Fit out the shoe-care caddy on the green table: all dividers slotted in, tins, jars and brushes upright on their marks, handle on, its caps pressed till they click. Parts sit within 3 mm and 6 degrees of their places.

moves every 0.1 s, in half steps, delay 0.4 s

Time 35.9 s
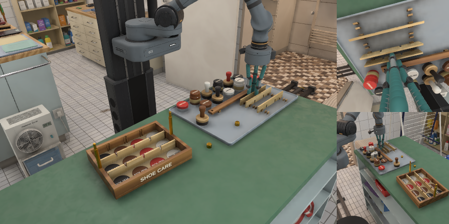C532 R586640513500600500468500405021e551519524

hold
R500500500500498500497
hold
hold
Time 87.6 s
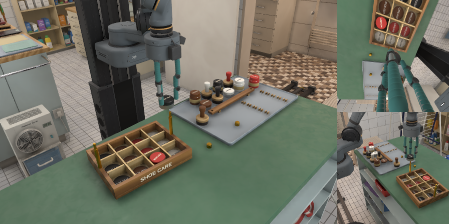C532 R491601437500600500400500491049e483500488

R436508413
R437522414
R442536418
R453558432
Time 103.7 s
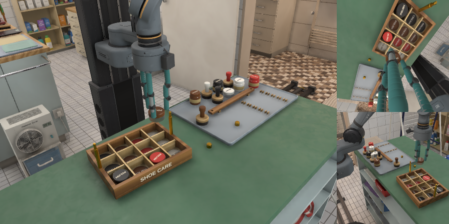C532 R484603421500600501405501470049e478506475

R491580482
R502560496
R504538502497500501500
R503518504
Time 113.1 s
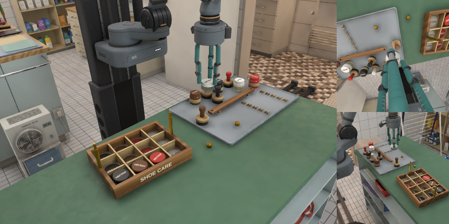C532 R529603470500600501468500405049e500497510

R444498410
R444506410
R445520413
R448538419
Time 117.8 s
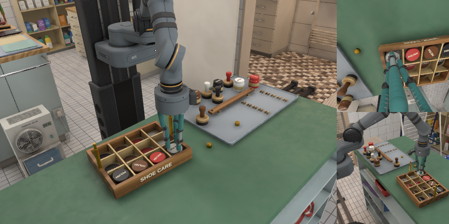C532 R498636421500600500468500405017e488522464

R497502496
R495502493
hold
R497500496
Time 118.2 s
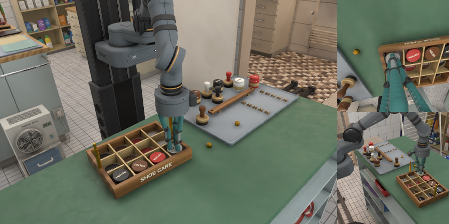C532 R498637421500600500468500405015e488523463

R499492497
R501484498
R500486500
hold
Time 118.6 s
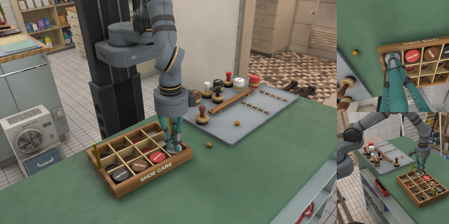C532 R498637421500600500468500405015e488523463

hold
R501500498
hold
hold
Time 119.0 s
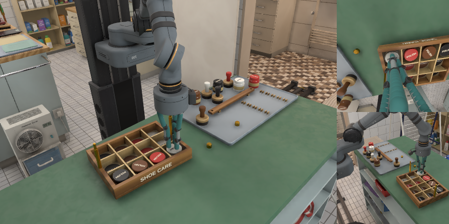C532 R498634421500600500468500405016e488522464

R500480500
R500454500
R501426503
R506410510500500500539
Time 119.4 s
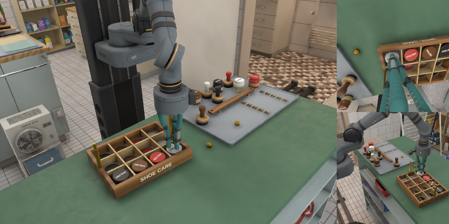C532 R498634420500600500468500405016e488522463

R524412527
R543426550
R558448568
R564470578
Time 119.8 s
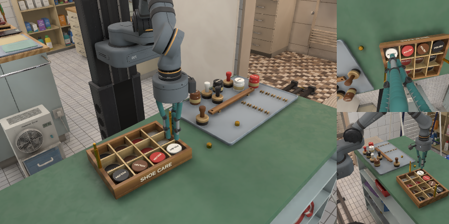C532 R498622421500600500468500405016e487516467

R566486583
R568496584
R569502582
R567504582
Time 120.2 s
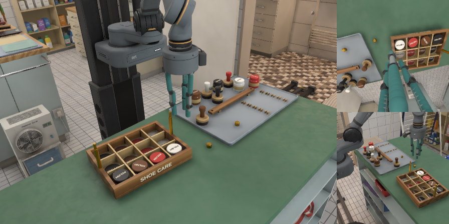C532 R508608432500600499467499405040e490506480

R567504582
R567506582
R568506584
R568506584e538502554
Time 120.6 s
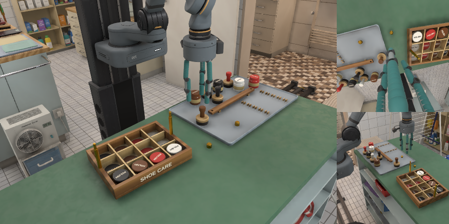C532 R522607451500600499467499405054e498502493

R567506582e538504554
R567506582
R567504582
R567504582
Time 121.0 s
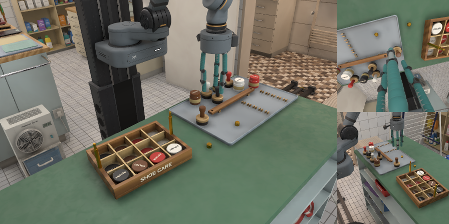C532 R537608469500600499467499405054e505501505

R567506582
R569506582
R569506582501502498500
R567506582
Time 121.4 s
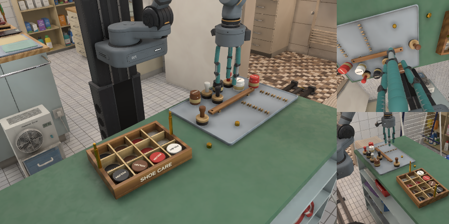C532 R552610487500600499467499405054e514502517

R567506582
R567506582
R567506582
R567508582
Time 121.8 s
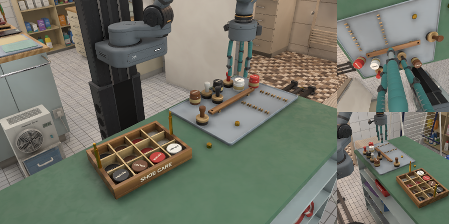C532 R567611506500600500466500406055e522504527

R566518579
R562530575
R546546556
R530556535
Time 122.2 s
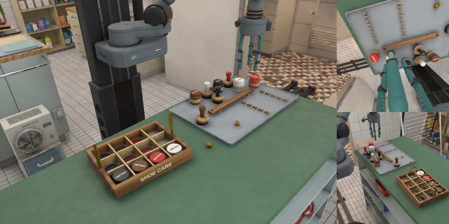C532 R582612524500600500466500406054e531509536

R515548514
R504532500
R499516497
hold
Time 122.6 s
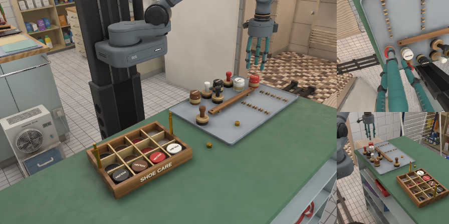C532 R594622539499600500466499406055e543520545

hold
hold
hold
R500516500
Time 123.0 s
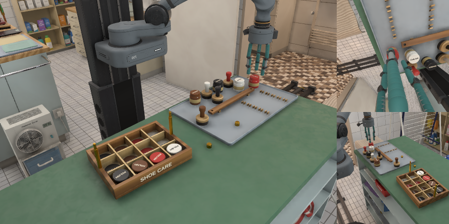C532 R594626540500600500466500406055e544522545

R498534499
R497536501
R500524500500500500485
R500512500
R500506500
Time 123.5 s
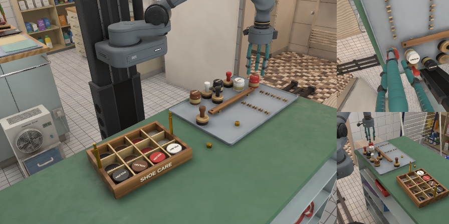C532 R594628540501600500466500406054e544522545

hold
hold
hold
hold
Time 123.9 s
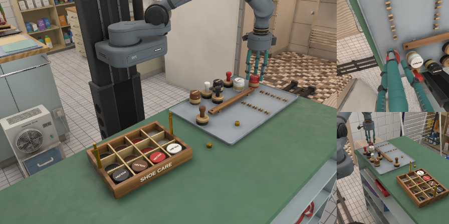C532 R594633540500600500467500406049e546525545

R500478500
R498452499
R489424490
R476408477e460450496
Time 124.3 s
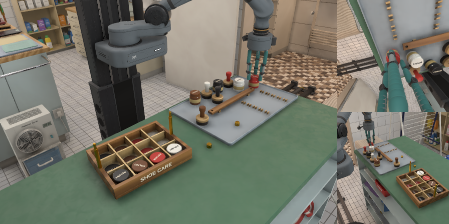C532 R594633540500600500466500406043e546525545

R457416457
R439434443
R428452429
R421466424
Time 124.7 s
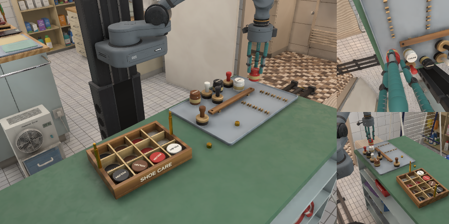C532 R592621538501600500467500406043e542520545

R420478423
R419484425
R420486423
R419488420
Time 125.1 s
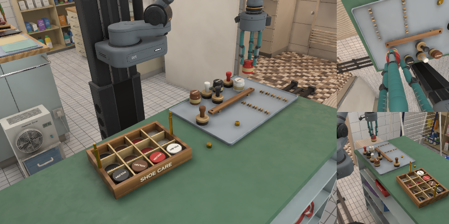C532 R577607523501600500467500406043e527505538

R419490420
R418490422
R420488423
R421488424
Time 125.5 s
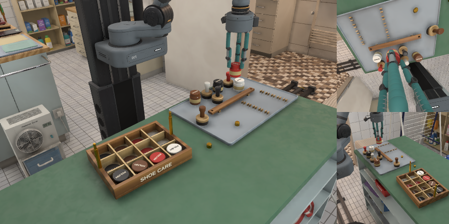C532 R562604508501600500467500406043e518500532

R421488424
R420488423
R420488423
R420488423
